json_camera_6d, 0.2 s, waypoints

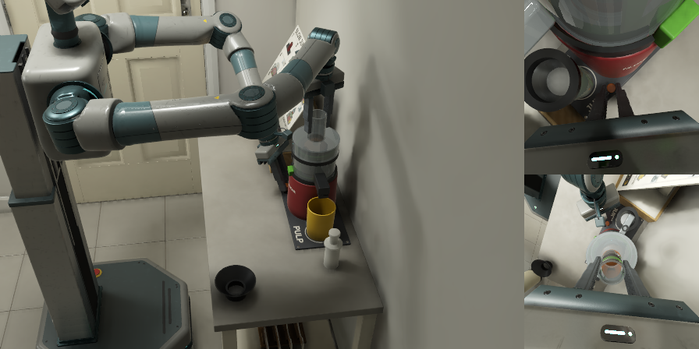R 158 -142 1637, 0 78 63, 87 -31 38, 51. L 75 34 1869, 31 84 45, -49 55 -68, 19. Base. Camera 1242, 0 -78 -63
{"right": {"position": [0.158, -0.142, 1.637], "rotation": [-0.493, -0.550, 0.674, 0.870, -0.309, 0.384], "gripper": 0.051}, "left": {"position": [0.075, 0.034, 1.869], "rotation": [0.818, 0.012, -0.575, -0.487, 0.546, -0.682], "gripper": 0.019}, "base": [0.000, 0.000, 0.000]}

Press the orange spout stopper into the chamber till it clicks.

{"right": {"position": [0.159, -0.144, 1.638], "rotation": [-0.494, -0.550, 0.673, 0.870, -0.309, 0.385], "gripper": 0.041}, "left": {"position": [0.075, 0.017, 1.854], "rotation": [0.818, 0.011, -0.576, -0.487, 0.547, -0.681], "gripper": 0.000}, "base": [0.000, 0.000, 0.000]}
